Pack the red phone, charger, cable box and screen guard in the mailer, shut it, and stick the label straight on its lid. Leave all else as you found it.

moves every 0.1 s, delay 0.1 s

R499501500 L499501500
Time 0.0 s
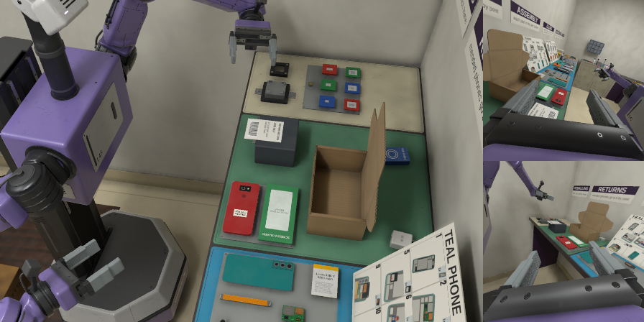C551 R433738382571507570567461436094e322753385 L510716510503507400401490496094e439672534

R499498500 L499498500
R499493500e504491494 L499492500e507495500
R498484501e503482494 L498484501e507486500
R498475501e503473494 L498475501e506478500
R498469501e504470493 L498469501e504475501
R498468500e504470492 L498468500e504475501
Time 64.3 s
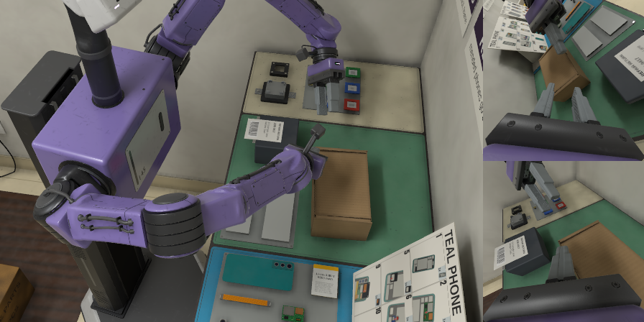C551 R547744457537558573589500455000e475677361 L557738485505557418450573547036e495650511

hold
hold
hold
hold
R494499502500498495510 L501500496499497503497
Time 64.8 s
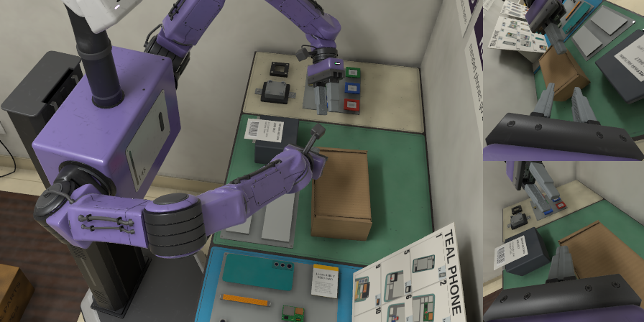C551 R547745457537558573589500455000e475677361 L557738485505557418450572547035e495650511

R489500502500496490509 L505502491499493507493
R480500504499493483500 L509504484498487513500
R473499506499491477503 L512504479497483517494
R468497508499489473500 L513504476496480520500
R466497508499488471509 L514505475496478521495e505503489
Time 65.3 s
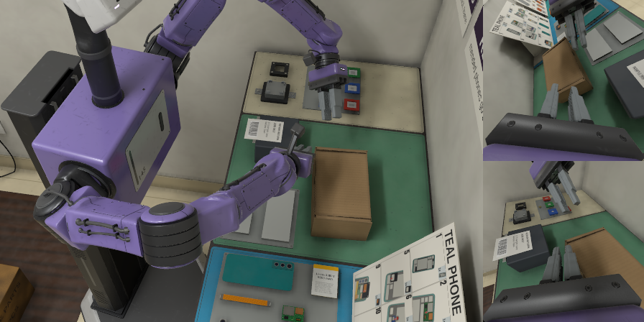C551 R539744459543549576590477464011e473679355 L561740478509555417430563534023e497651509

R465498508499488471500 L514505475496478521500e504503487
R465498508499488471505 L515506474496478521495e504503486
R464498509499488471500 L515505475496478521500e503503488
R464497509499488471504 L514506475495478522496e503503487
R464499510499488471500 L514505476496478522500
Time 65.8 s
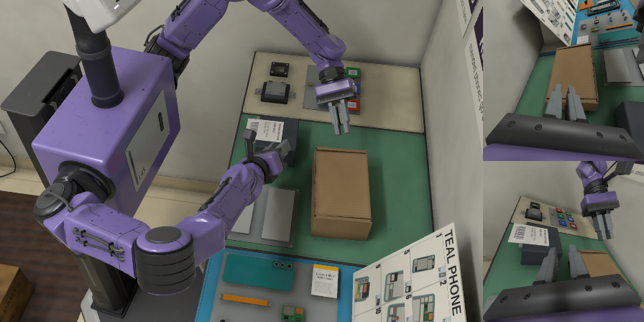C551 R524743462546530583577439480028e472686348 L567742467518555418407537504007e498653504

R465500511499488471500e503518495 L514506476496478521500
R466503513499488471500e506519499 L514506475496479521500
R467505515499488471500 L514506477496479519493
R469508518499488471500 L512504481497483516500
R471512520499488472503 L508503487498487512500
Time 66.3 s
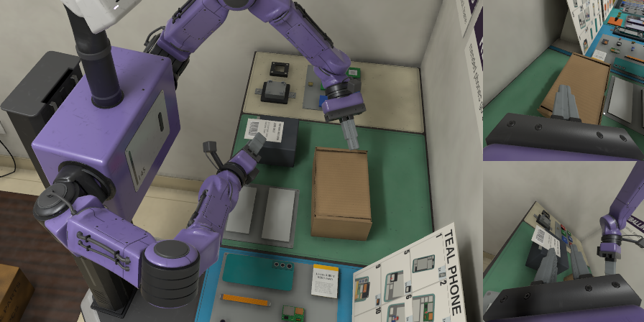C551 R509745468540513591546412492028e474694348 L574744457526557422404507473000e499654498

R475520521499489475500 L504502493499493507500
R481528520499491480500
R489531517500495487500
R496528512
R499519506500499498500
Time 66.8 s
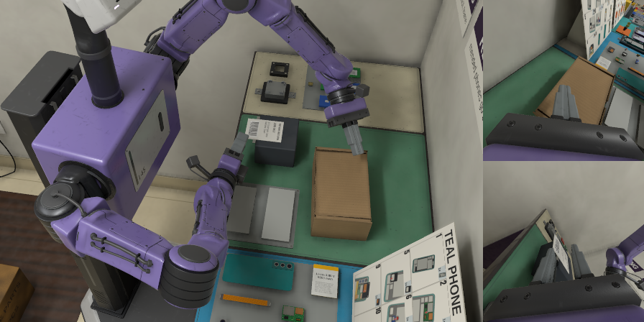C551 R502755476531503595521402496031e480707354 L575745455527558423406500467000e500654497

R500509502
hold
hold
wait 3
L499499500
hold
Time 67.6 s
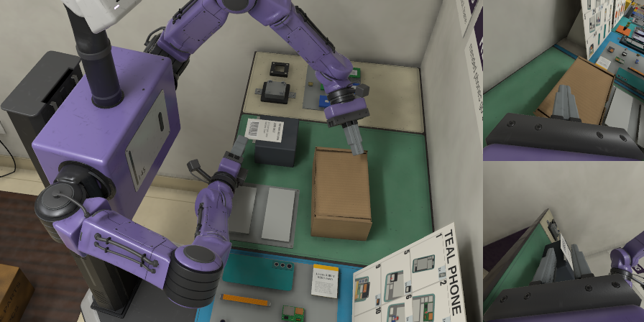C551 R502758476531503595520402497031e481709354 L575745455527558423406500467000e499654497

hold
hold
R503500508
R506500516
R508501523
R507501523
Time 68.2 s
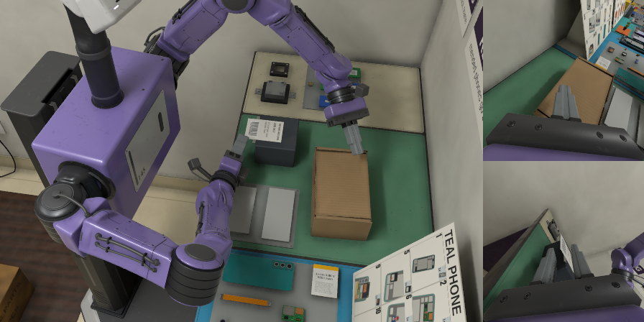C551 R503758479531503595520402497031e483709358 L574745455527558423406500467000e499654497

R505501516
R502500508
hold
R499500500500500500469
hold
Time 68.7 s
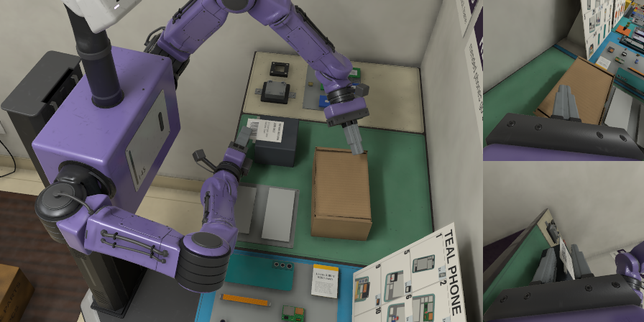C551 R505758485531503595520402497031e484710362 L574745455527558423406500467000e499654497

hold
R500500500
hold
hold
R500490500
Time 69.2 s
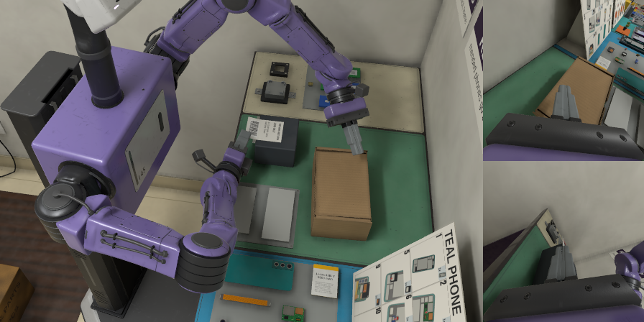C551 R505758485531503595520402497000e484710362 L574745455527558423406500467000e499654497

R500478500
R500463499
R502458496500500501500
R510460484500500503500
R520468470501499505500
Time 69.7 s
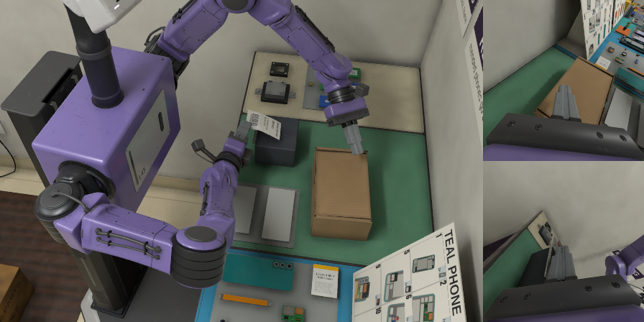C551 R506744483531504595522402497000e482699359 L574745455527558423406500467000e499654497

R531478457501499508500
R536487449502498509500
R539492445501499510500
R539495444501499510500
R538494445501498511500
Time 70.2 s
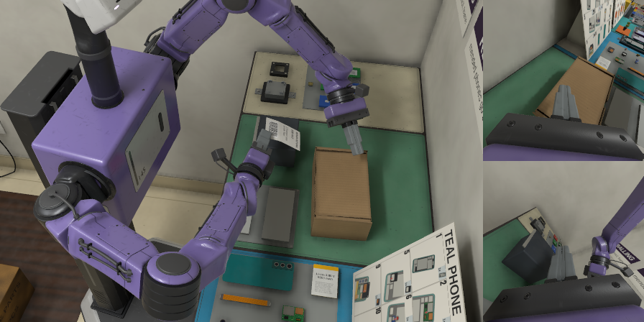C551 R521738462529506596534406496000e471695343 L574745455527558423406500467000e499654497

R538494446502498511500
R540494447502498510500
R542495449501498510500e499480509
R548499457501498508500e508492514
R553503467500499506500e518500523
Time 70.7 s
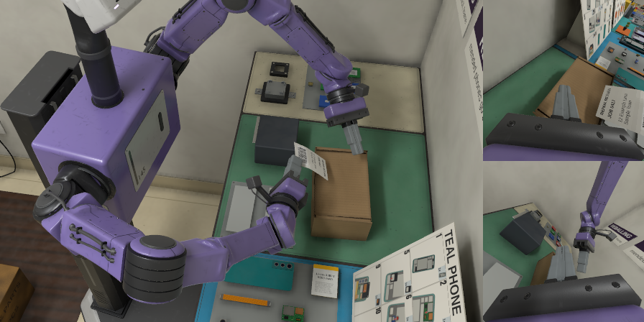C551 R538735440525508596547412495000e469683346 L574745455527558423406500467000e499654497

R550507481e523505529
R541506491500500501500e521507527
R524504498
hold
hold
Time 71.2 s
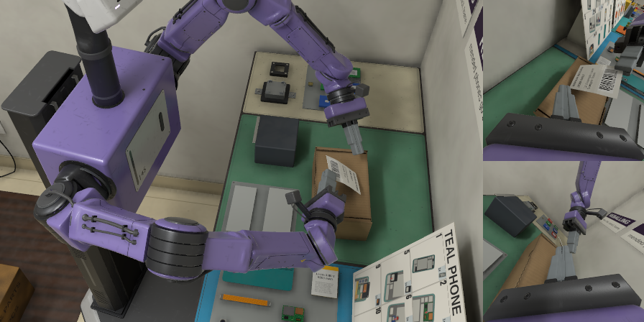C551 R554738435524509597550413496000e476685355 L575745455527558423406500467000e499654497

hold
hold
R501505501
R501511500
R500516500
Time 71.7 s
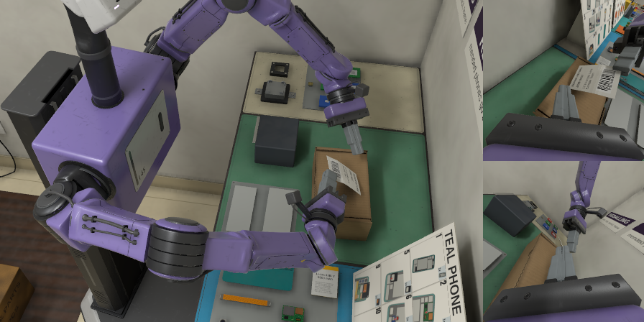C551 R554739435524509597550413495000e477686355 L574745455527558423406500467000e499654497

R500517499 L500500498
R500517500 L499501491
R500517500 L498503481
R499517501 L496505471e500502485
R499516500 L496506465e500503482
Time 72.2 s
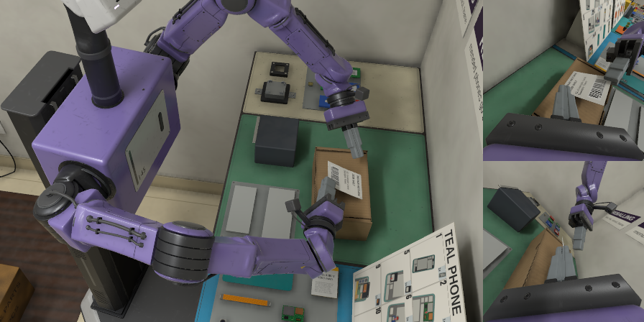C551 R554747435524509597550413495000e479691356 L574746449527558423406500467000e499655495

R500510500 L496506462e500504480
L496506462e500505481
L496507465e500506483
L496509471e501507485
L497511480e503508490
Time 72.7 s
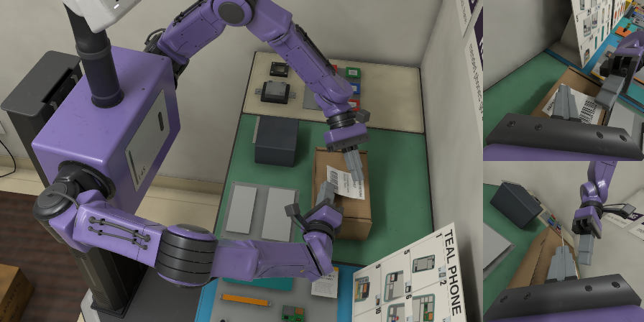C551 R554749435524509597550413495000e479693356 L572749435527558423406500467000e499657487

L498513489e506508494
L499513496e507507497
R500500500 L500512499e507506499
Le505505499
L500504500
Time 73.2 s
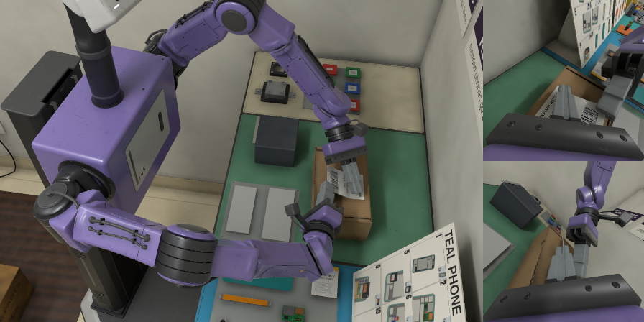C551 R554749435524509597549413495000e479693356 L572753432527557423406501467000e502660485

hold
hold
R500500500500500500514
hold
hold
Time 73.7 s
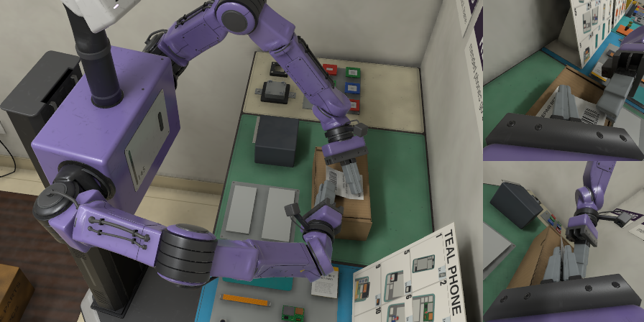C551 R554749435525509597549413495014e479693356 L572753432528557423406501467000e502660485

hold
R499500500
R492499500
R484498501e492495488
R476497501
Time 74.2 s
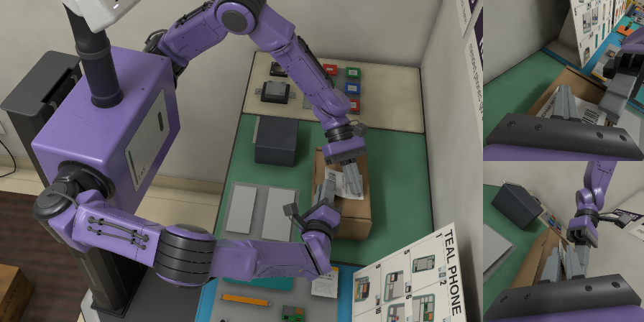C551 R551749435525509597549413495014e478692355 L572753432528557423406501467000e502660485

R473494501 L498503501
R474487493 L490503502
R479480486 L481503504
R484477481 L472503505e488489502
R489478483 L468503505e486488501
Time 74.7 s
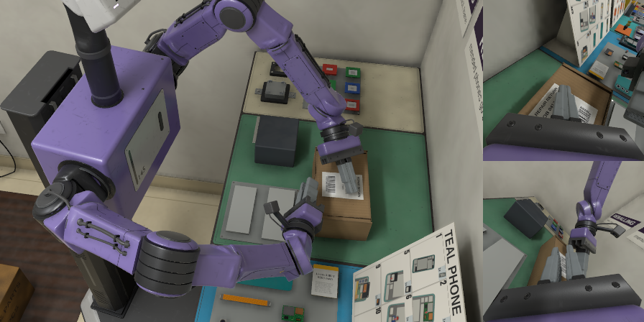C551 R541742431525509596549413495014e471685347 L566754433528557423406501467000e500657486

R493486489 L466503506e484488501
R498493495 L467503508e485488502
L475502516e490490507
L486502523e496493510
L502501525e503499512
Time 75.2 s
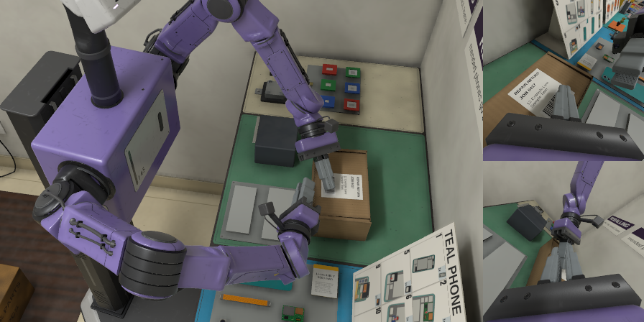C551 R539739428524509597549413495014e468682346 L555754437528557423406501467000e494653488

L515500522e508503509
R500500500 L525500512e512508505
L531500504e515511501
L534500498e515513499
L535499496e515514498
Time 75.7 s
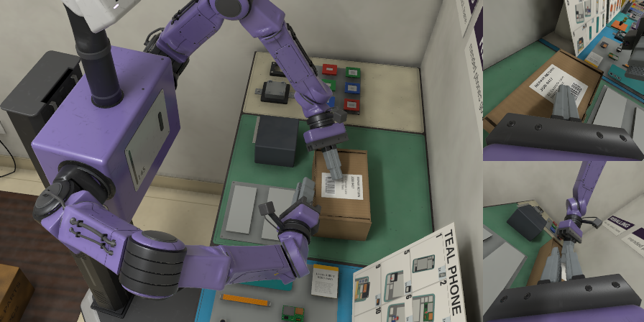C551 R539739428524509597549413495014e468682346 L564754443527558423406500467000e499655490

L533499496e514514497
L529499497e513512498
L519500498e509509498
hold
hold
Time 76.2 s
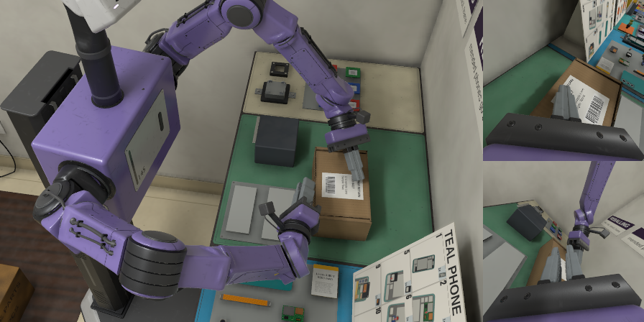C551 R539739428524509597549413495014e468682346 L575753442527558423406500467000e504660490

hold
R493497501500500500506 L500489500
R485493503500500500518 L499477503500500500510
R472487505e481489487 L495465514500500500509e480480508
R462483506500500500512e475486484 L488463528500500500520e477477514
R456481507e470485482 L483467543e476476520
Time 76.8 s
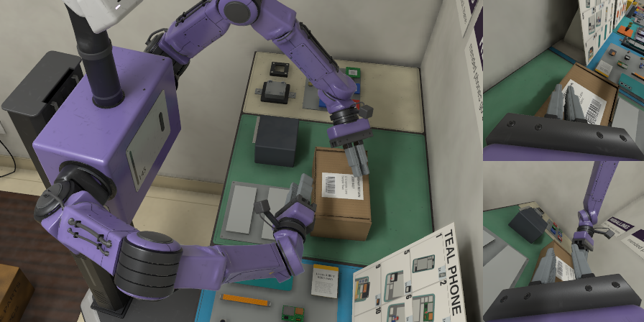C551 R534737429525509596549413495043e463678342 L575746444527558423406500467009e498654492

R457481507500500500506e470484485 L480473553499500500513e477478525
R465484507e474488488 L479478559
R474488505 L479480561500500500512
R485493503 L479479560
R493497501 L479480558500500500506e478487525
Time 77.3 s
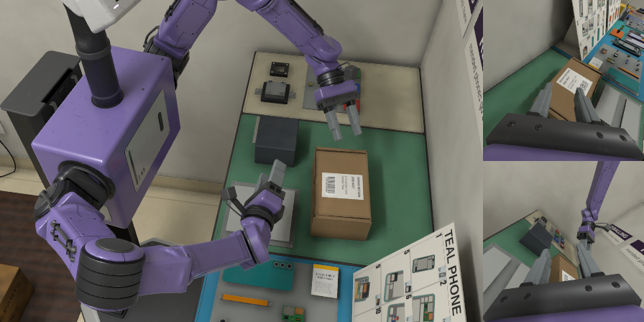C551 R518729432525509596549413495050e452673337 L565734470528557423406501466045e488646503

L481483549
L486488538
L492493522500501501500
hold
L499499502
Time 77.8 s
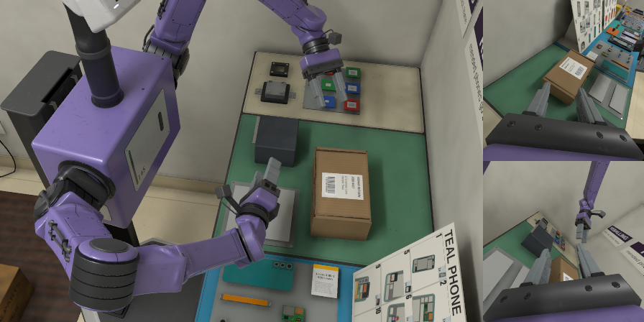C551 R517729432525509596549413495050e452673337 L559729484528557423406500467051e482643510

L500500500
hold
hold
hold
hold
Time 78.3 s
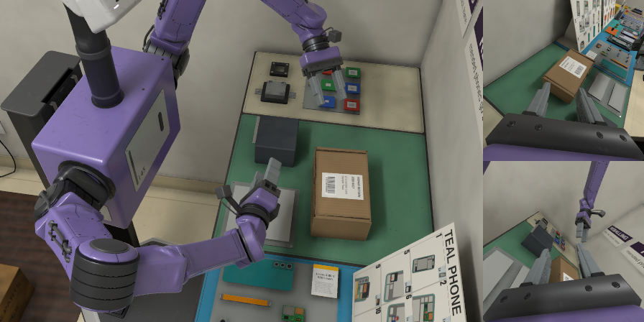C551 R517729432525509596550413495050e452673337 L559729485527557423406500467051e482643510

hold
hold
hold
hold
hold
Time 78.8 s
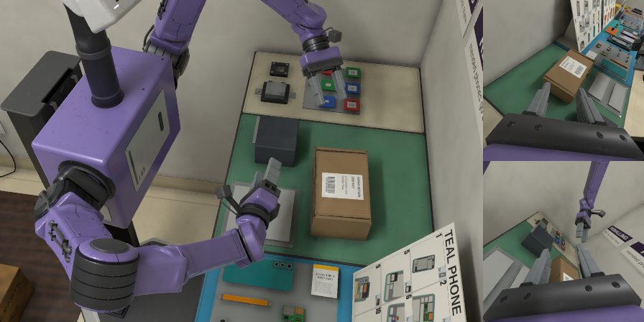C551 R517729432525509596550413495050e452673337 L559729485527557423406500467051e482643510

done
